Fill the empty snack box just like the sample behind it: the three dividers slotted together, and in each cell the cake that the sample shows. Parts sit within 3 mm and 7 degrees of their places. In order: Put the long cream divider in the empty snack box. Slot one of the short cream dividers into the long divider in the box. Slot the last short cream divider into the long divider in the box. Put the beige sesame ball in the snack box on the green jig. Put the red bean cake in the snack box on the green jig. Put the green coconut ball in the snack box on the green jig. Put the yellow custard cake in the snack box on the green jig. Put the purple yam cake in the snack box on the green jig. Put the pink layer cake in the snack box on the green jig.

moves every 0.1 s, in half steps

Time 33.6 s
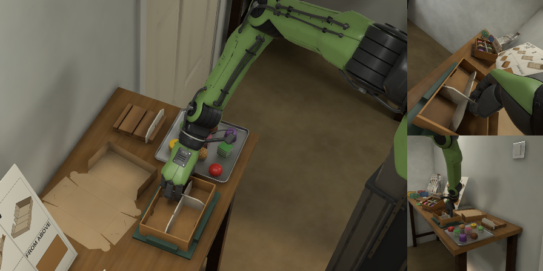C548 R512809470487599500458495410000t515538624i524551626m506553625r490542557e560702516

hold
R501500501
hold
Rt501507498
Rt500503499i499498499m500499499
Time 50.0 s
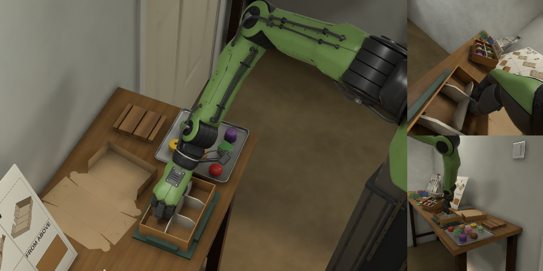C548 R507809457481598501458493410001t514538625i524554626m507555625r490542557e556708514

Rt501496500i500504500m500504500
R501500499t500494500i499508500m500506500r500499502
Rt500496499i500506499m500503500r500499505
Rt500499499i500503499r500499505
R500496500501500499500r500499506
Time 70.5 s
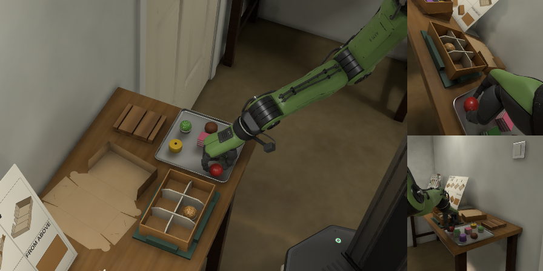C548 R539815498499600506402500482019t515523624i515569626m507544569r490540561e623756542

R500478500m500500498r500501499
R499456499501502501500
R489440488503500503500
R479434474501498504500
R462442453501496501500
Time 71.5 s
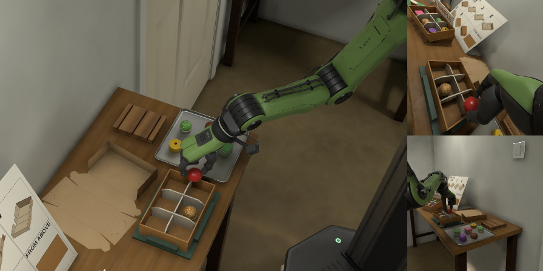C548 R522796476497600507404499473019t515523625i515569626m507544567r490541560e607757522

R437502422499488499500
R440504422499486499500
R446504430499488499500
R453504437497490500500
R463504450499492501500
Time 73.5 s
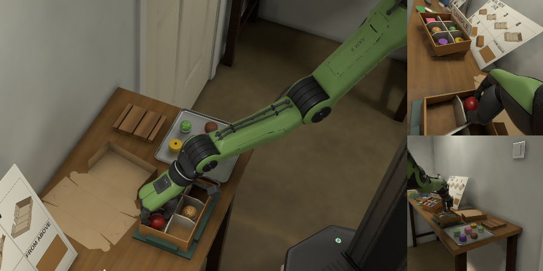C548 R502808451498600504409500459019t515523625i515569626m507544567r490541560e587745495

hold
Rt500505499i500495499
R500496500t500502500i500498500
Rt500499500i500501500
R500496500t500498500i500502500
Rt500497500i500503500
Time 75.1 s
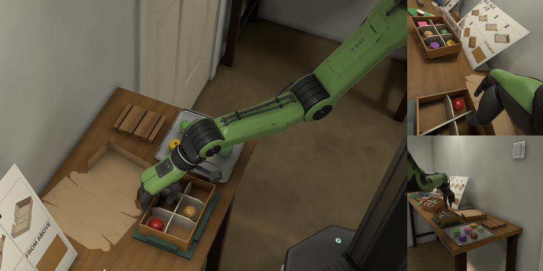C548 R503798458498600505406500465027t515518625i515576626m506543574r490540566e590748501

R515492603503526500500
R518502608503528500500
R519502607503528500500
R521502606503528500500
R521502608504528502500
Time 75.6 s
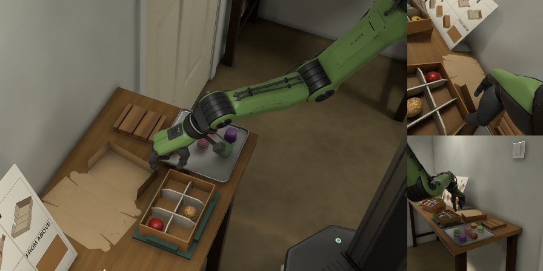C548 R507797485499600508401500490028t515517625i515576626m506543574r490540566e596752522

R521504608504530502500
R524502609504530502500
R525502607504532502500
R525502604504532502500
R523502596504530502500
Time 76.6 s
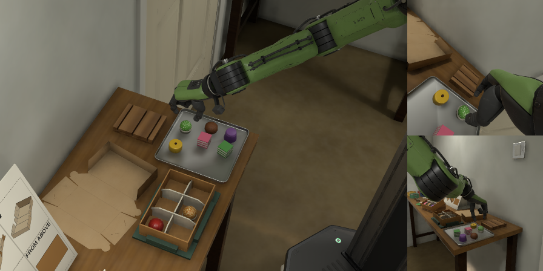C548 R518800532501599514407495536028t515517625i515576626m506543574r490540566e604744555

hold
R501504504
R500500500
hold
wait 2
R500512500497504500500
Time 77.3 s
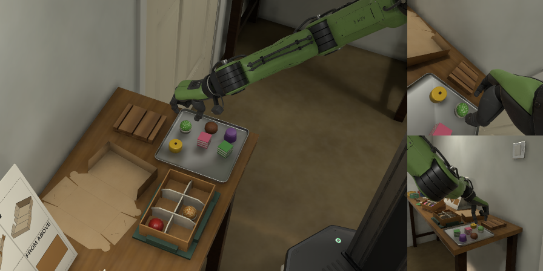C548 R518802533501599514407496537028t515517625i515576626m506543574r490540566e604744555

R500526500494506497500
R500536500
R500534500497498497500
R500528500499496499500
R500520500497496500500
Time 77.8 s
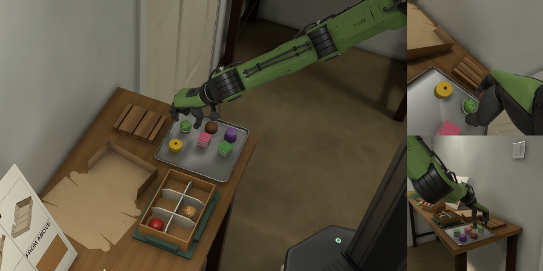C548 R518811533504599511408499538028t515517625i515576626m506543574r490540566e605746552

R500512500
hold
hold
Rt500506500i500494500
hold
Rt500506500i500493500
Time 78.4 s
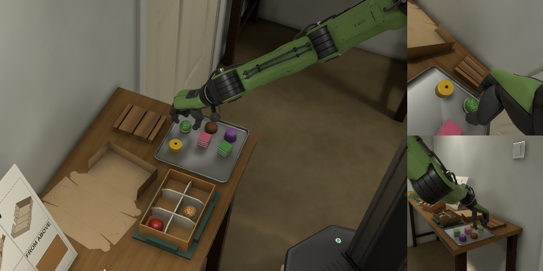C548 R518812533504599510407499538022t515521625i515573626m506543574r490540566e605747551

Rt500505500i500493500
Rt500505500i500493500
Rt500505500i500493500
Rt500502500
Rt501505499i501494498m500500499r500500499
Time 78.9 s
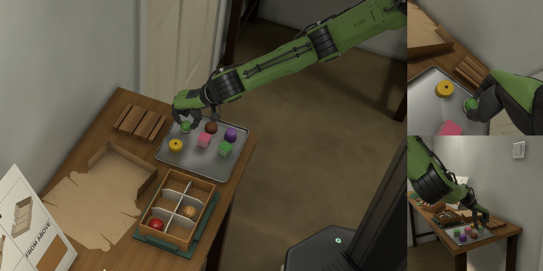C548 R518812533503599510407499538014t515526625i515566626m506543574r490540566e605747552

Rt501506498i501493498m500500497r500500497
Rt501509498i501492498
Rm500500497r500500497
Rt500508499m500500497r500500497
hold
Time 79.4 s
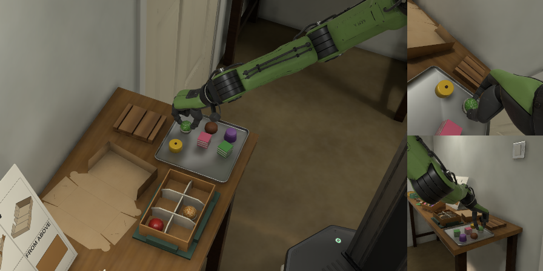C548 R518812533503599510407499538013t515526625i515565626m506544570r490541561e605747552

R500496500m500500497r500501498
R500476500503500500500
R499452496506500503500
R494436478506494503500
R488432454504488502500
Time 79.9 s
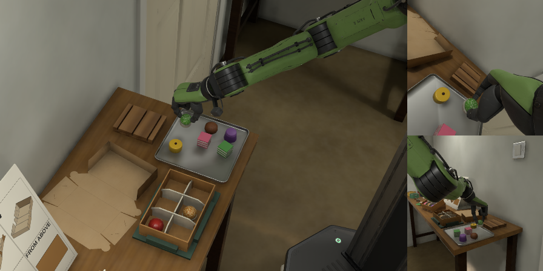C548 R517801531501599514406496535013t515526625i515565626m506544568r490541560e604745554

R476448427503476500500
R470470405500468497500
R469486392499464496500
R471492391497462497500
R476490391499462499500
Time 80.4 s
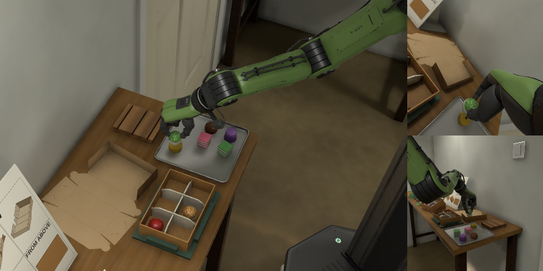C548 R510795505499599514400499505013t515526625i515565626m506544568r490541560e599750539

R481486390499464499500
R485486389499464499500
R491492389499466499500
R495498396497468500500
R498504407499470501500
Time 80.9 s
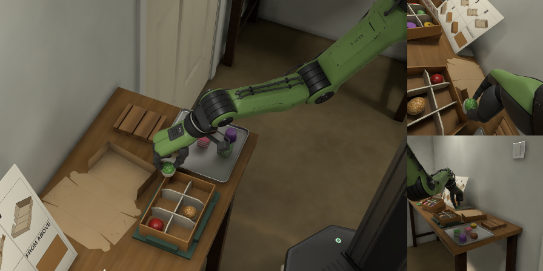C548 R507793477496599512403500475013t515526625i515565626m506544568r490541560e595752518

R501508421500474500500
R503512435500480500500
R503516453499486501500
R503520470499492501500
R501512486
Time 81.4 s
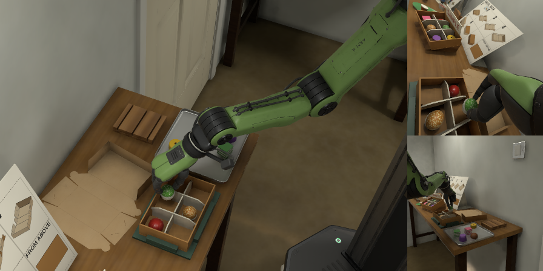C548 R507796464495599511408499461013t515526625i515565626m506544568r490541560e595752508

hold
R501500499500500500500
hold
R500502500
R500512500
R499526501
R501536501
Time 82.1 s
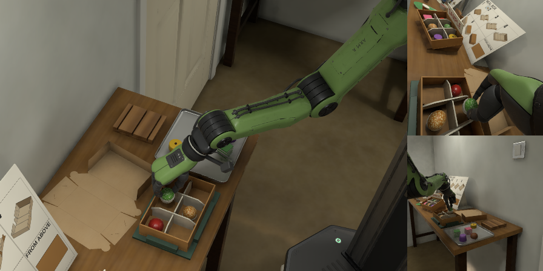C548 R507799464495599511408499460013t515526625i515565626m506544568r490541560e595752507

R501540501500500500500
R501536499
R500530500500500500500
R500524500
R500520500500500500500
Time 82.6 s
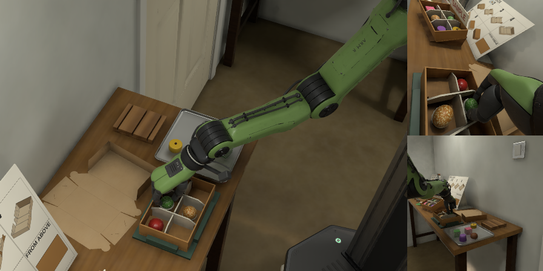C548 R507808464495599510408500460013t515526625i515565626m506544568r490541560e595752506

R501510499
hold
hold
hold
Rt500504499i500496499
R500498500t499500500i500499500
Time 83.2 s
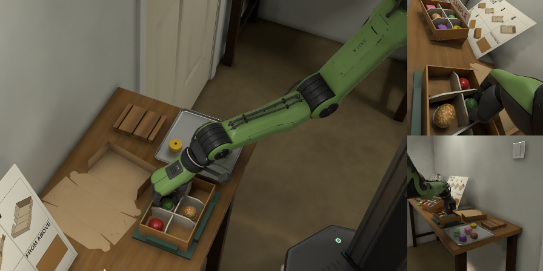C548 R507809464495599510408500460013t515526625i515565626m506544568r490541560e595752506

R500496500t500498500i500502500
R500496500t500497500i500503500
Rt501496500i500504500
Rt501498500i500504500m500500502r500500502
Rt500500499r500499504
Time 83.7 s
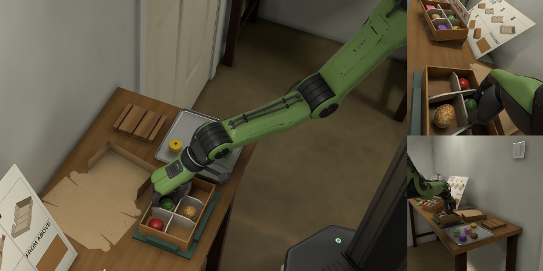C548 R507809464495599510408500460020t515522625i515570626m506544569r490541561e595752506

Rt500502499i500500499m500501503r500499504
R500496500m500500502r500499504
R500478500m500500502
R500460503t500496500i500505500m500500502
R500448521501506501500t500492500i500509500m500500502
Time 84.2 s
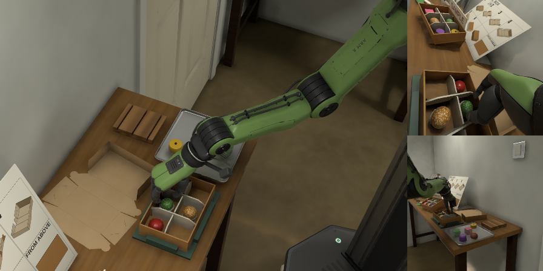C548 R507803465495599511408499461021t515522624i515572625m506544572r490540566e595752507

R504448545503512500500m500500502
R505464571504516502500i500504500m500500502
R507484588504520502500
R508498598504524502500
R508504601504524502500
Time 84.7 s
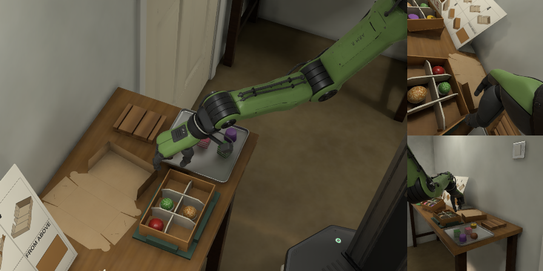C548 R509797486496599515403499477030t515516624i515578625m506544574r490540566e597753521

R507506599506524500500
R507504597506522500500
R507504588506520503500
R508506577504518502500
R506508565504516502500
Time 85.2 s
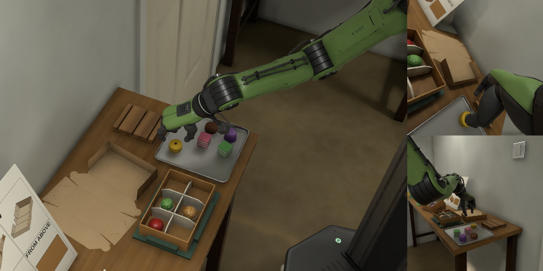C548 R511799509497598519400498496030t515516624i515578625m506544574r490540566e600751538

R505512553501514501500
R504518537
R502518523500504500500
R502512511
hold
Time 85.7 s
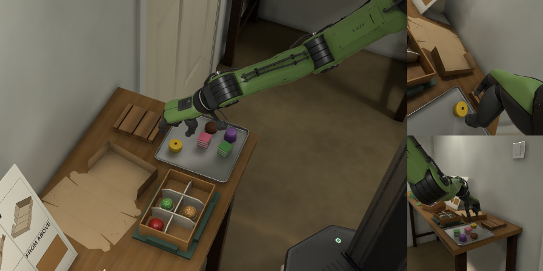C548 R512803516498598520400497502030t515516624i515578625m506544574r490540566e601749543

hold
hold
R499516501500502497500
R497532500499502496500
R499540499497500497500
R501538499499498499500
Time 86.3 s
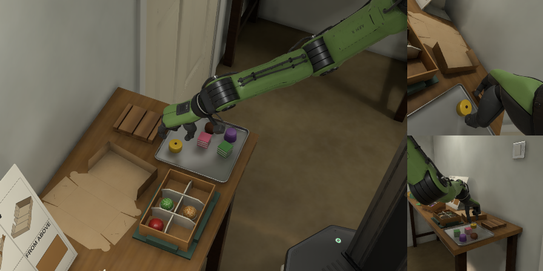C548 R511808516500598519400500502030t515516624i515578625m506544574r490540566e601750541

R500530500499496499500
R500522500
R500512500
hold
hold
Rt500504500i500496500
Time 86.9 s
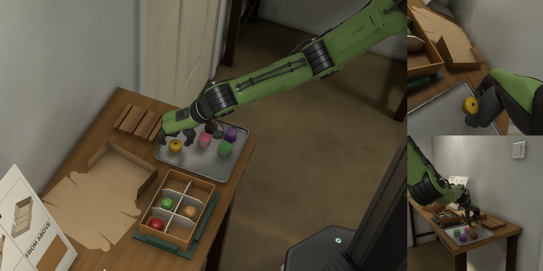C548 R511813516501598518400500500030t515516624i515578625m506544574r490540566e601751539

Rt500505500i500495500
Rt500505500i500495500
Rt500504500i500495500
Rt500504500i500495500
Ri500495500
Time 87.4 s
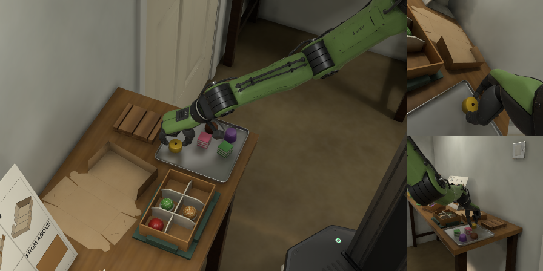C548 R511813516501598518400500500020t515522624i515570625m506544574r490540566e601751539

Rt500504500i500495500
Rt500501500i500498500
Rt500504499i500495499m500500498r500500498
Rm500500497r500500497
Rt500506499i500494499m500500497
Ri501494499m500500497r500500497
Rm500500497
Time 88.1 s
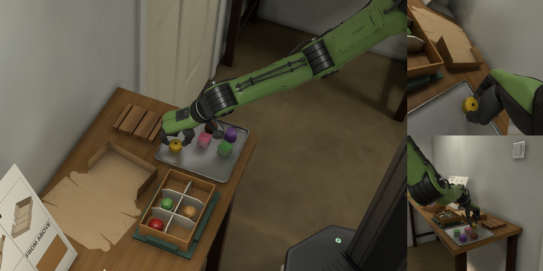C548 R511813516501598518400500500018t515523624i515568626m507544570r490540562e601751539

Rm500500497r500501498
Rr500501498
R500498500
R500480500501500501500
R500458497503500503500
R501440486504498502500
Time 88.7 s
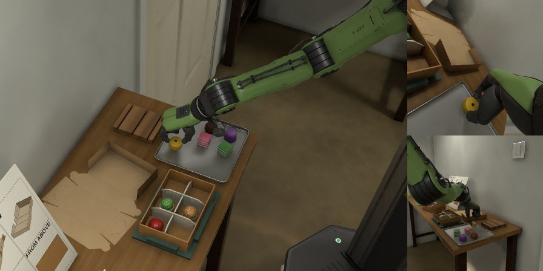C548 R511809516499598519400499501018t515523624i515568626m507544568r490541560e601750541

R500436470504492502500
R501444442504484502500
R502460419501476499500
R504476407500472500500
R504488407499470499500
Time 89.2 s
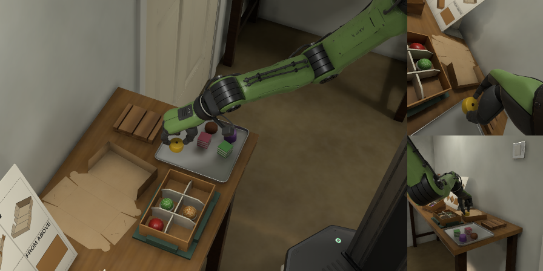C548 R512796500496598521401499484018t515523624i515568626m507544568r490541560e600752534

R505494414499472499500
R505496422499476499500
R504502434499480499500
R504504445500482500500
R503512462500488500500
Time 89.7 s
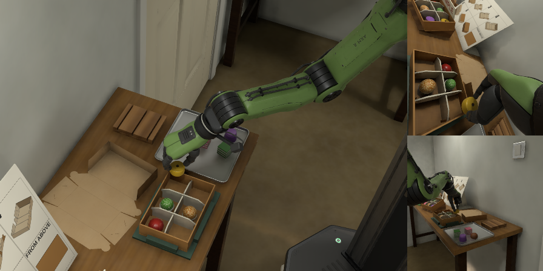C548 R513796482492598519407500464018t515523624i515568626m507544568r490541560e601754521

R502514476499492499500
R502512487
hold
hold
hold
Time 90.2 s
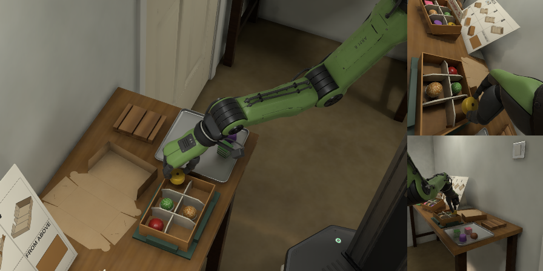C548 R513798478492598519408500461018t515523624i515568626m507544568r490541560e601755519

R501516501
R501532501499500501500
R501540501
R500536500499498501500
R500528500
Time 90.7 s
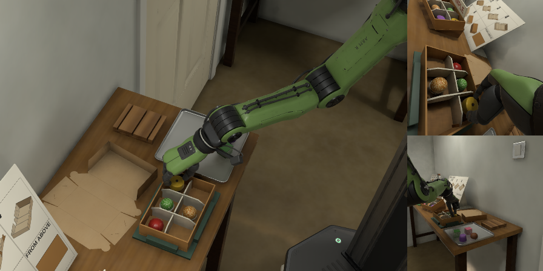C548 R513806479492598517409499460018t515523624i515568626m507544568r490541560e602755519

R500522500500500500500
hold
R500504500
hold
R501500501500500500500
Rt501504499i500496499
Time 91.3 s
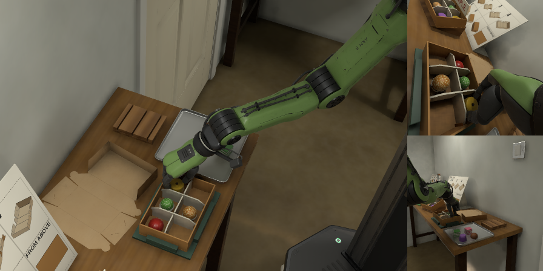C548 R513808479492598517409500460018t515523624i515568626m507544568r490541560e602755518

R500498500t500501500i500499500
Rt500499500i500501500
R499496499t500498500i500502500
Rt500498500i500502500
R500496500i500502500
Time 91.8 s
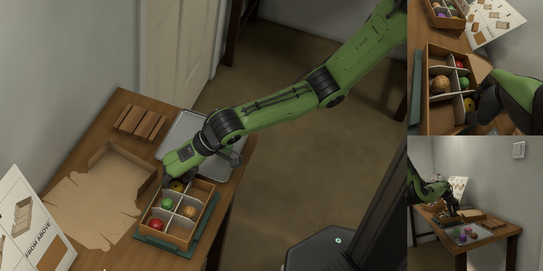C548 R513808479492598517408499460021t515521624i515570626m507544568r490541560e602755518

Rt500501500i500502500m500500503r500499503
Rm500500505r500499505
hold
R500498500m500500503r500500503
R501476501r500500502
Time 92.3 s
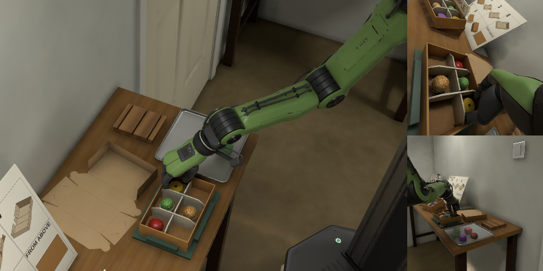C548 R513807479492598517408500460021t515522624i515572626m507544573r490540565e602755518

R505454506501502501500t500496500i500503500m500500501
R521448526500508503500i500504500
R540456553499516501500
R558476575497520503500
R566492584497520503500
